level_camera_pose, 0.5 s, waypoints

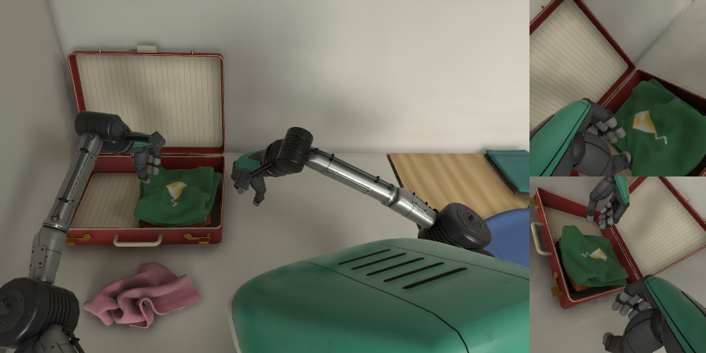R -12 614 660, 0 100 9, -66 -7 75, 33, tips 15 23 125, 21 71 126, 4 71 125, -13 71 121, -28 73 109. L -243 614 719, 1 100 0, -24 0 -97, 20, tips 15 -29 124, 21 -64 125, 4 -64 126, -13 -65 122, -27 -66 109. Base. Camera 769, 2 65 76, 100 -4 0
R497653415500600509434493575033t500500500i500500500m500500500r500500500l500500500 L439653430501600500476500403020t500500500i500500500m500500500r500500500l500500500 B500500500

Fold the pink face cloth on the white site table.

R498653415500600509434493575033r500499500 L440653429501600500476500403020i500499500l500501500 B460460477
